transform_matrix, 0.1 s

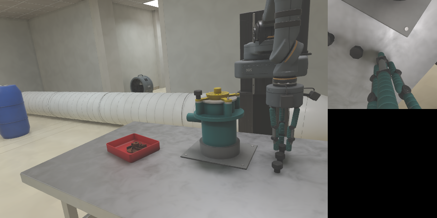R 455 140 788, -1 0 -100, -34 -94 1, 25. Camera 1204 192 1104, -81 -54 -23, -54 84 -9
matrix: 0.942 -0.336 -0.010 0.455 -0.336 -0.942 -0.003 0.140 -0.009 0.006 -1.000 0.788; gripper: 0.025

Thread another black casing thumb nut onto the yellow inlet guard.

matrix: 0.976 -0.217 -0.010 0.455 -0.217 -0.976 -0.004 0.140 -0.009 0.006 -1.000 0.800; gripper: 0.016
